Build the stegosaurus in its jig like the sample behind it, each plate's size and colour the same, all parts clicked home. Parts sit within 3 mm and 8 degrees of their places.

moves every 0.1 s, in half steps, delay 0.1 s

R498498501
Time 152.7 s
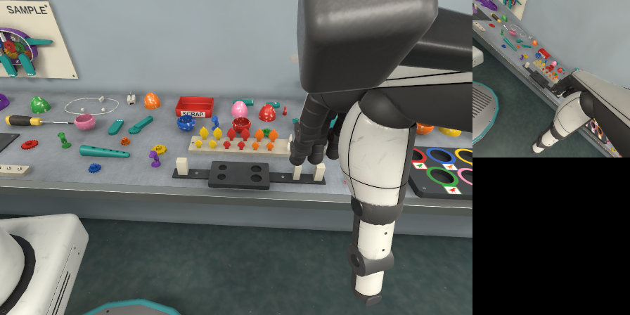C540 R524553297500600500488500599136t521485675i530648677m506649678r482650673l460647646e435464287

hold
Ri501500500m501500500r500485502l500497502
Ri503500500m502500500r501441491l502469509
Ri503500500m503500500r502417458l509424494
Rr503432425l510415454
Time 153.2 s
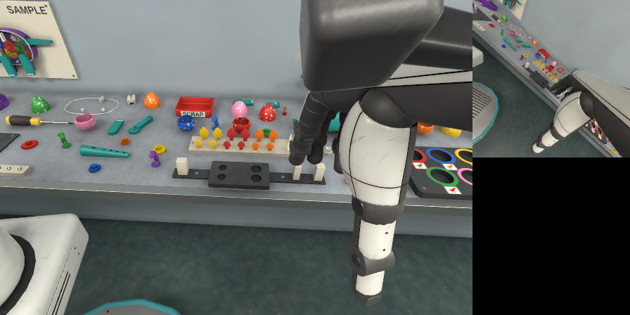C540 R524552297500600500488499599136t521485675i533648677m508649678r483586659l464606654e435464287

Rr502471436l506448436
Rr501495468l501487452
Rl500502483
Rr501500497l501500495
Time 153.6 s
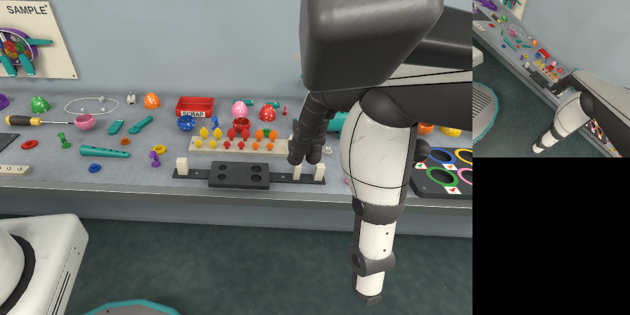C540 R524552297500600501488499599136t521484675i533648677m509649678r485557596l469554589e435464287

Rl501500497 B499495500
Rl501500497 B497483500
B494467500
Rl500501498 B492455500
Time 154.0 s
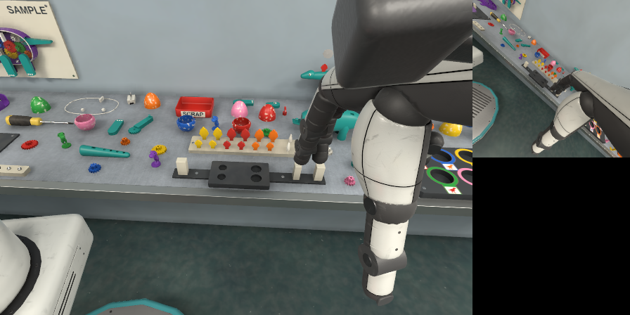C540 R530552297500600500488500599136t521484675i533648677m509649678r486557594l470554586e442464286

B491450500
B491452501
B493461501
B496476500
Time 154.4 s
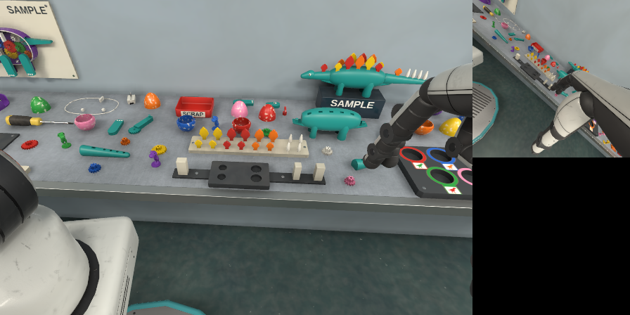C540 R552553295499600501488499599136t521484675i533648677m509649678r486557594l469555585e463464285

hold
hold
hold
hold
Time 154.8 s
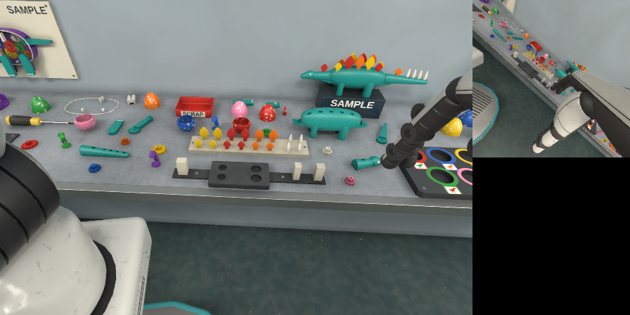C540 R553552295500600500488499599136t521484675i533648677m509649678r486557594l470555585e464464285

hold
hold
hold
R502508532500502500500t500501500i501497501m500499500
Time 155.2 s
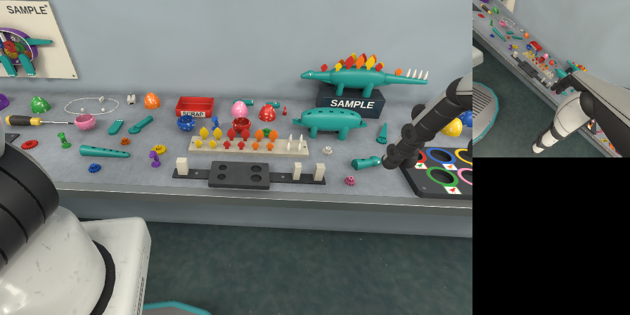C540 R554552295500600500488499599136t521484675i533648677m509649678r486557594l470555585e465464285

R508516565t500506501i501490501m500493500
R510524591499504498500t500512501i500486501m500488500
R512526603499504498500t500515501i500489500m500488500
R510526607502504499500t500513500i500490499m500488500
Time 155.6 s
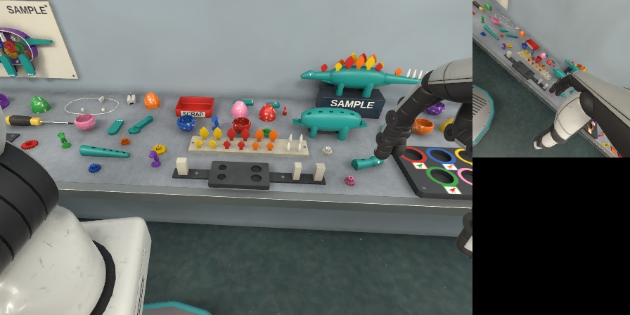C540 R556557312499600499491501600118t522497677i534634678m509638678r486557594l470555585e466464289

R511528608502504499500t500512500i500489500m500488500
R513528607502504496500t500513500i500489500m500488500
R512528610502506496500t500511500i500494500m500488500
R512528610503506498500t500504500i500496500m500495500
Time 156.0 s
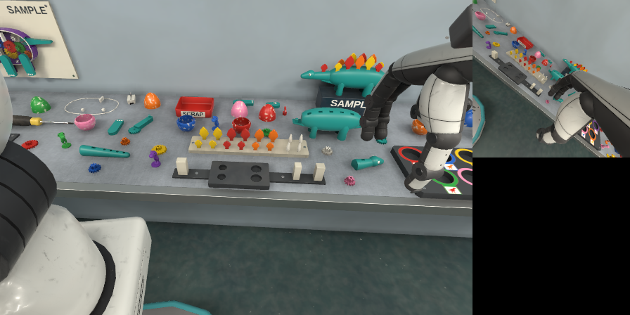C540 R559564335499600499494501600088t522513677i534621678m509622678r486557594l470555585e470465294

R512528610503504498500t500503500i500496500m500495500
R514528609503504498500t500510500i500494500m500495499r500500499l501500498
R512528610503506498500t500501500i500498500m500498500r499500500l501500500
R514528609t500510500i500495500m500495500r499500499l500500499
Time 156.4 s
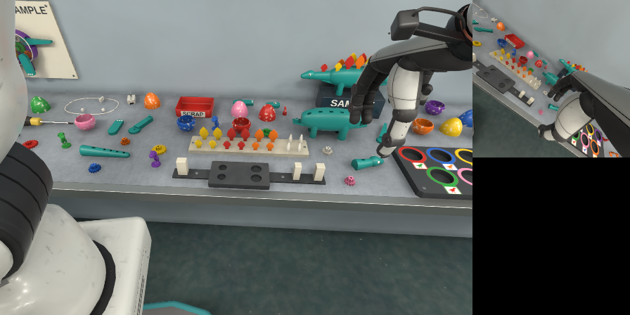C540 R563570359498600499498501600075t522520677i534616678m509616677r486557593l470555584e476469302

R513526607502504496500t500496500i500501500m500501500r500500501l500500501
R513528607502506496500
R511528608503506498500
R513528607503504498500
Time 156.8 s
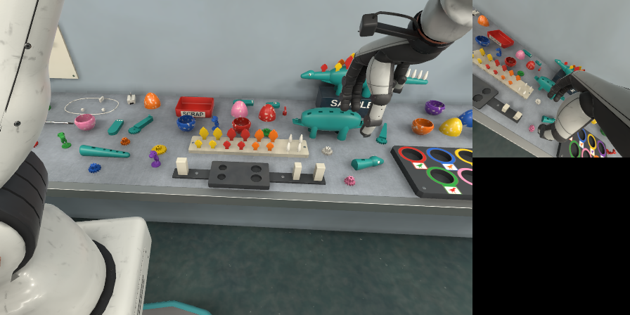C540 R566577382498600498501502600079t522516677i534617678m509617677r486557594l470555585e483474311

R514528609503504498500
R512528610503506498500
R513528607
R513526607505504496500
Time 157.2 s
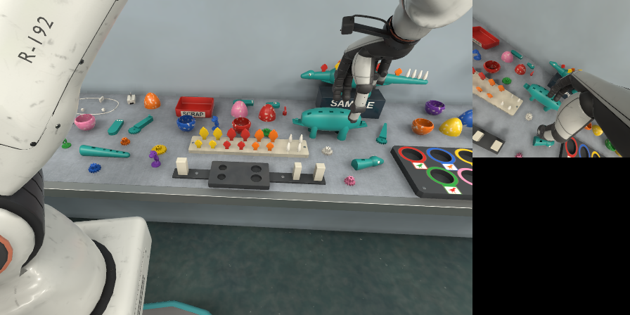C540 R569583405498600498504502600080t522516677i534617678m509617677r486557594l470555585e490484323

R513528601503506498500
R509532577
R504534550
R502520522505502496500
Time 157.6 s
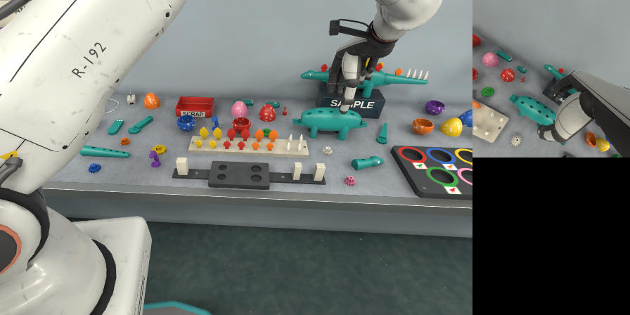C540 R572590422498600498507502600080t522516677i534617678m509617677r486557594l470555585e495494332

hold
hold
R499498498
hold
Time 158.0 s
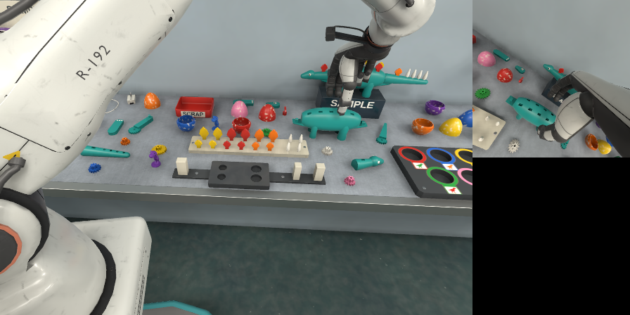C540 R572591423499600499507501600080t522516677i534617678m509617677r486557594l470555585e494494332

hold
hold
R498496497
hold
hold
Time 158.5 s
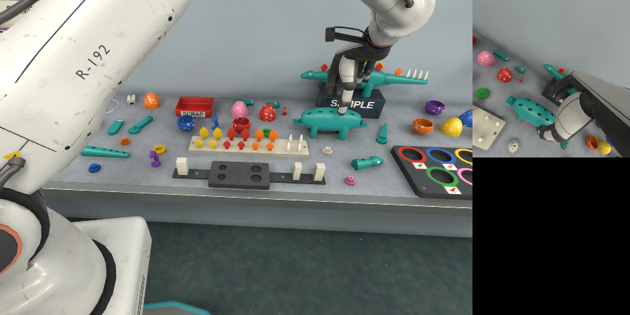C540 R572591423500600500507500600080t522516677i534617678m509617677r486557594l470555585e494494332

hold
R493518498
R490540497499500498500
R489554496
R492552496499502498500t500503500i500497500m500498500
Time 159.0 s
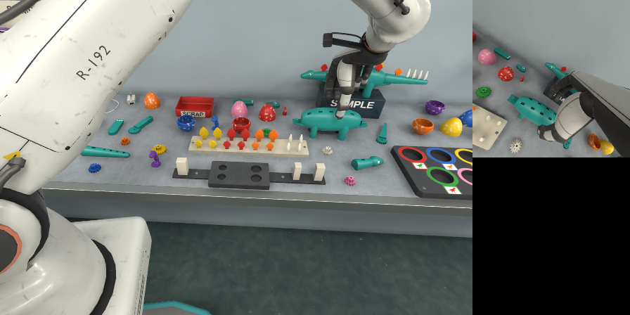C540 R571597423500600499507501600080t522516677i534617678m509617677r486557594l470555585e495495333

R495544497t500506500i500498500r500500499l500500499
R496532498500500500500t501521498i499490499m500491499r500501497l500501497
R498516497t500501500i500499500m500499500r499500500l501500500
Ri500501500m500500501r500500501l501500501
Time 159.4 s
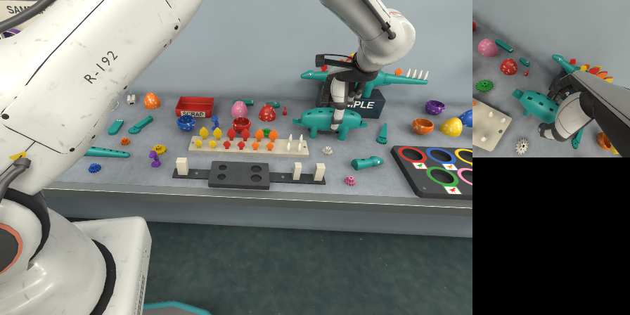C540 R570606422500600498508502600061t522529676i533610678m509611677r486557592l469556583e496498334

R499498498
hold
Rt500503500i500497500m500497500
Rt500505500i500495500m500495500
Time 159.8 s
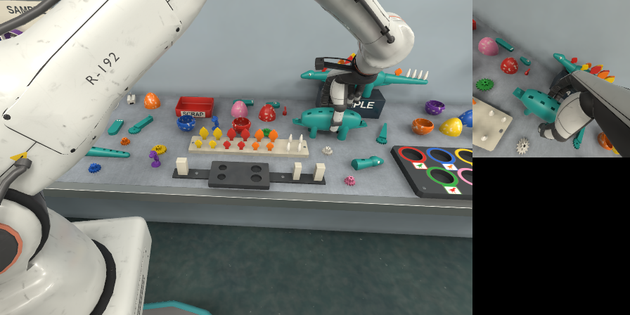C540 R570606422500600498508502600072t522520677i533613678m509614678r486557594l470555584e496498334

Rt500505500m500495500
Rt500504500i500495500m500495500
Rt500504500i500495500m500495500
Rt500504500m500495500
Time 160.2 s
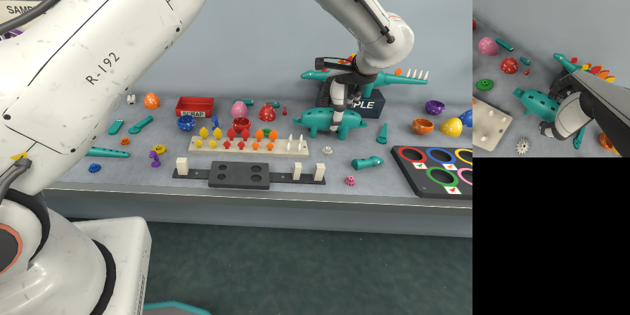C540 R570606422500600498508502600060t522526677i533607678m509607678r486557594l470555584e496498334

Rt500504500i500496500m500494500
Rt499504500i500496500m500499500
Rt499499500i500496500
Rt500505499i500499500m500496499
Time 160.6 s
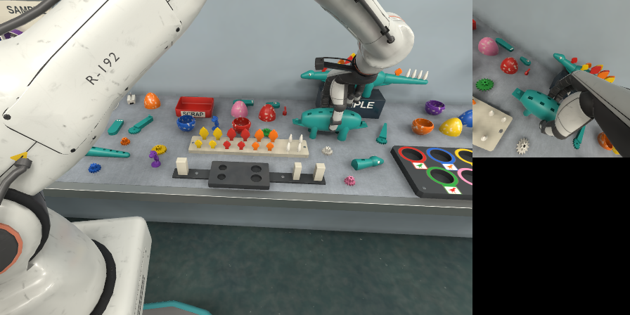C540 R570606422500600498508502600054t521528677i533603678m509604679r486557594l470555584e496498334

Rt501515497i500495499m500491497r500501496l500501497
Rt502525495i499491498m500488496r500500496l501500496
Rt502526494i499489497m500487496r500500496l501501496
R499496498i499488497m500487496r500500496l501501496
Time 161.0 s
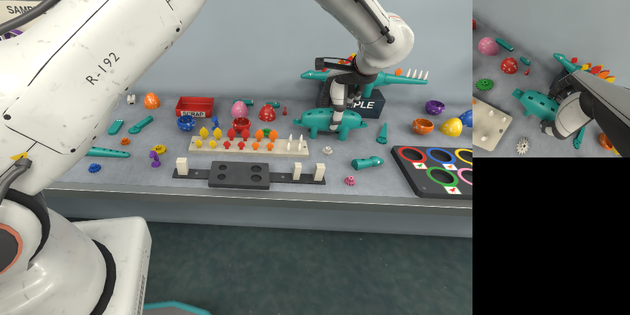C540 R570607422500600498508502600051t522530676i534602678m509602678r486557590l470556581e496498334

Ri499488498r500500496
Rm499486496r499501496l500501497
Rr499501496l500501497
hold
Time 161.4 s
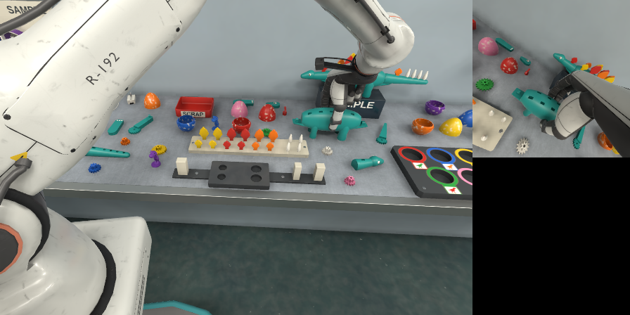C540 R570606422500600498508502600051t522530676i534602678m509602678r486558585l470558577e496498334

Rt502525495r500501496l500501497
hold
Rr500501497l500501497
R499494498r500502498
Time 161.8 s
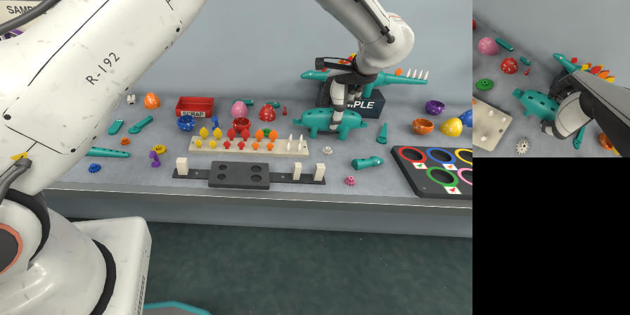C540 R570606422500600498508502600051t522530676i534602678m509602678r486559581l469559574e496498334

hold
hold
hold
R496476498
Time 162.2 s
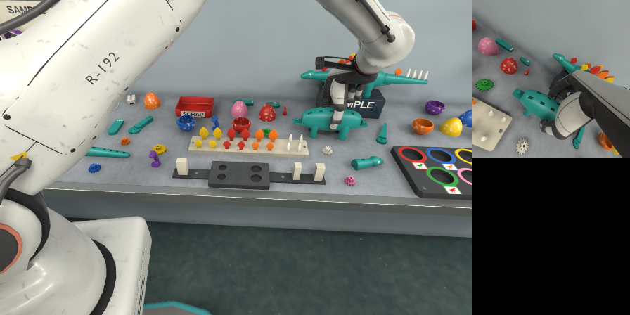C540 R570606422500600498508502600051t522530676i534602678m509602678r486560579l469559572e496498334

R496452498
R492420493
R480406485
R454420467
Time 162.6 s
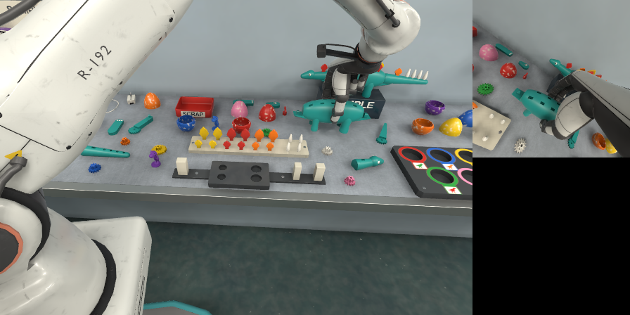C540 R569594422500600499508501600051t522530676i534602678m509602678r486560579l469559572e491490331

R428452450
R412478440
R408490438
R407498436
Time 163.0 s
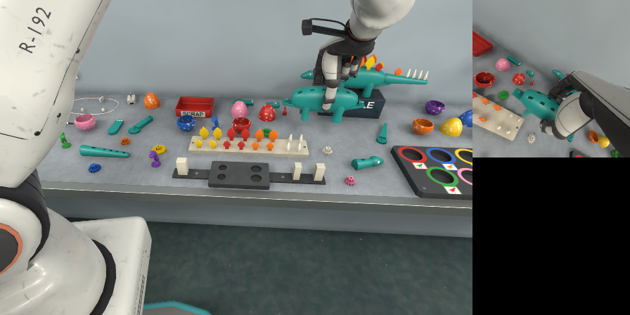C540 R554585411501600499508501600051t522530676i534602678m509602678r486560579l469559572e478475321

R405500434
R405500434
R407498436498496504500
R408498438
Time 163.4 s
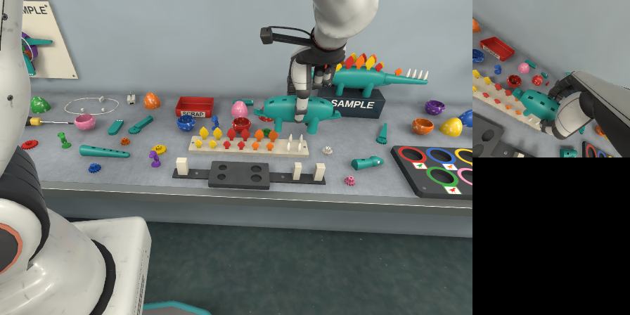C540 R534585398501600500508500600051t522530676i534602678m509602678r486560579l469559572e463465310

R405500434
R407500436
R408506438
R416530444
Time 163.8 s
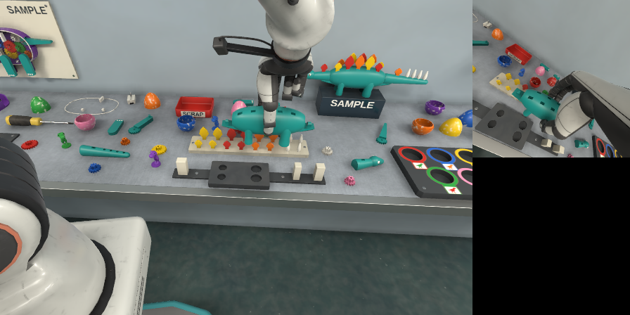C540 R514585384501600500507500600051t522530676i534602678m509602678r486560579l469559572e447460299

R431556455498498501500
R459568474
R484560490
R498536497
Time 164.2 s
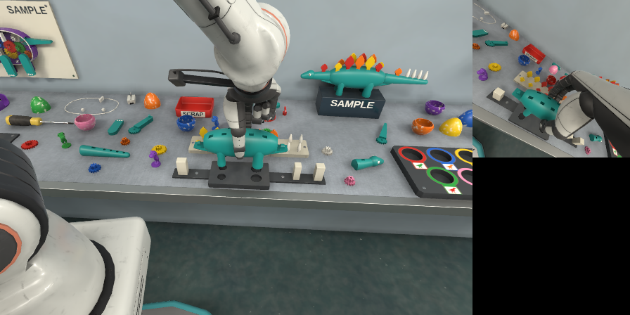C540 R502596376500600499507501600051t522530676i534602678m509602678r486560579l469559572e447460299

hold
hold
hold
hold
hold
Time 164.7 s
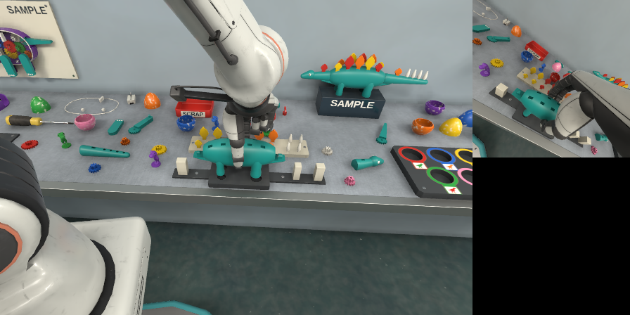C540 R502599376500600499506501600051t522530676i534602678m509602678r486560579l469559572e448460300

R498500501
R500500503
hold
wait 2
R502510499
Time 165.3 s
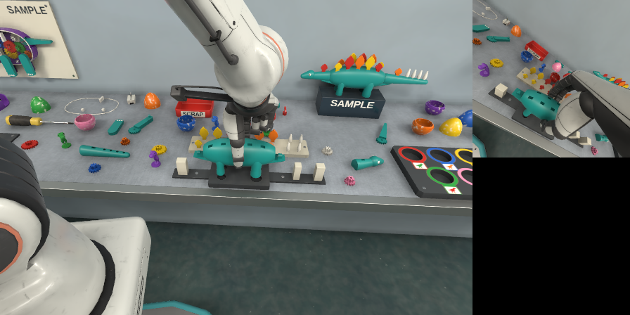C540 R502600376500600499506501600051t522530676i534602678m509602678r486560579l469559572e448460300

R503522498
R502526499
R499520498
R499510498t503525494i498488497m500487496r499501500
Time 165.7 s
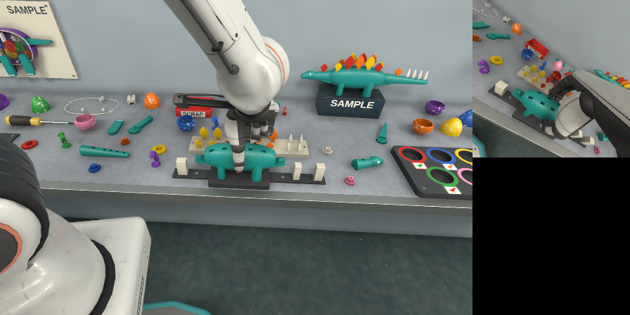C540 R502604376500600499506501600051t522530676i534602678m509602678r486560579l469559572e452461303

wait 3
Rt501513498i499494499m500494499
Rt500499500i500499500m500499500
Ri500501500m500501500
Rt500499500i500501500m500502500
Rt500499500i500502500m500502500
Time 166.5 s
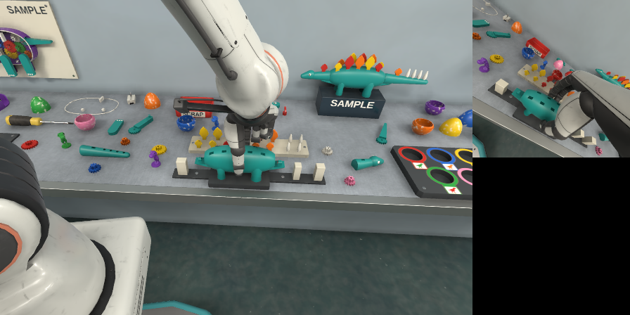C540 R502605376500600499506501600055t522528677i533604678m509604678r485561579l469559572e452461303

Rt500498500i500503500m500502500
Rt500492500i500509500m500508500r500497504l501498504
Rt499491500i500510500m500510500r501495505l500498504
Rr500498508l501497508
Rr500499505l500499505
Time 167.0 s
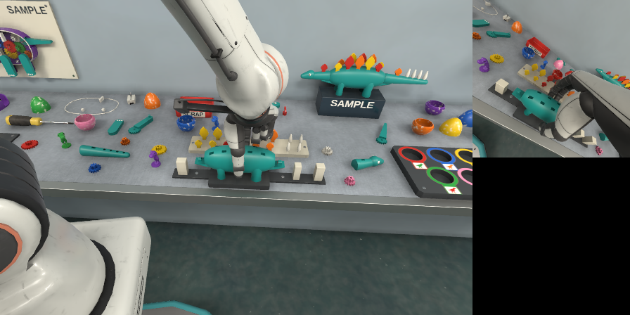C540 R502605376500600499506501600072t522520677i533613678m509613678r486557584l469557576e452461303

Rr500499505l501499503
Rr500500503l501500502
Rr500500503l501500502
Rr500500503l500500502
